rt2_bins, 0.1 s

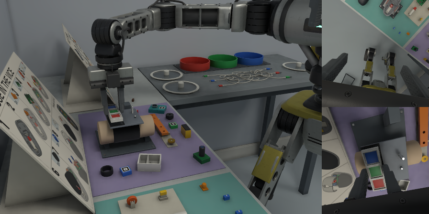R 494 -370 122, -1 0 -100, -92 40 1, 31. L 382 130 391, 0 0 -100, 0 -100 0, 110. Base. Camera 888 267 454, -61 -68 -41, -74 67 -1

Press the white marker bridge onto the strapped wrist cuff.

0 128 128 128 128 128 128 254 128 128 128 128 128 128 0 128 128 128
